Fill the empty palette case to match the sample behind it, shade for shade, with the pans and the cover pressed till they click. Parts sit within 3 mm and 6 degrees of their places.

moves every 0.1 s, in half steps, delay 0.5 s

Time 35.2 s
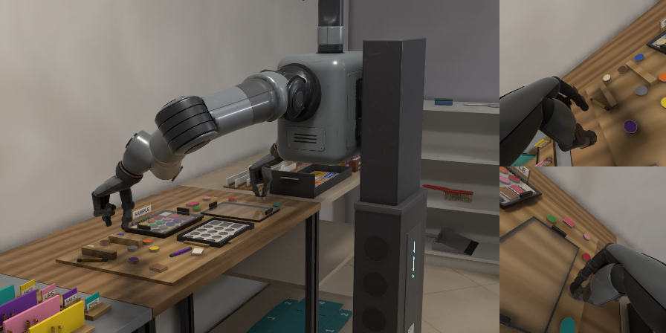C513 R500639781498600500415498553000t515536625i524557626m506544565r487541558e610578753 L410623645499600500591501458022t517480624i526427625m506456575r487460567e465549553

R460502401e452550475
R460500401e447548471
R461500403e444546467
R463502402e442542464
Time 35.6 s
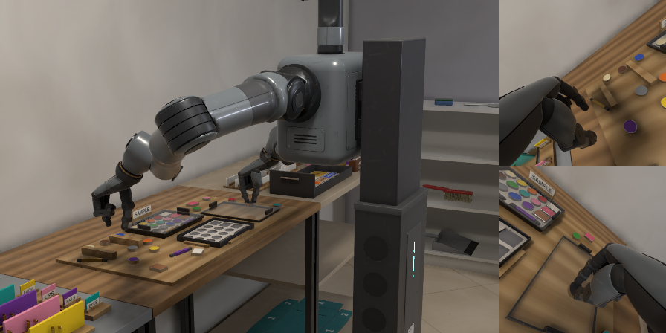C513 R491639760498600501415498553000t515536625i524557626m506545563r486542557e604588749 L410623645499600500591501458022t517480624i526427625m506456575r487460567e465549553

R464502404e438538462
R461500403e436536459
R461500403e436532454
R461500403497500499500e434526452
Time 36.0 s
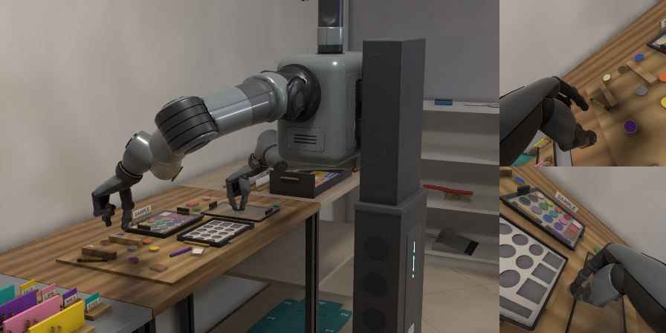C513 R482638739498600501416498553000t515536625i524557626m506545563r486542557e593599743 L409623645499600500591501458022t517480624i526427625m506456575r487460567e465549553

R461502403e435520450
R469506417e447514456
R478514442
R489516469
